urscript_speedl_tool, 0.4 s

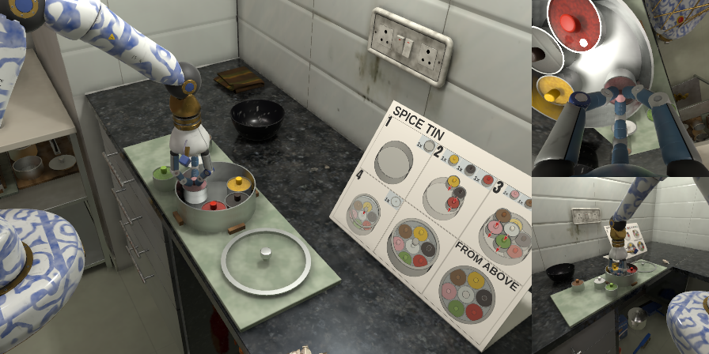R -165 695 897, 1 100 0, -88 1 48, 8, tips 0 -11 146, 10 6 146, -12 7 146. Base. Camera 766, 0 61 79, 100 0 0

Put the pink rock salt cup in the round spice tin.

speedl(in_tool([0.000, 0.000, -0.029, 0.00, 0.00, 0.00]), a=5)
rq_move(232)
set_thumb([0.000, -0.036, 0.016])
set_index([0.039, 0.025, 0.023])
set_middle([-0.043, 0.023, 0.025])
set_base([0.000, 0.000, 0.000])
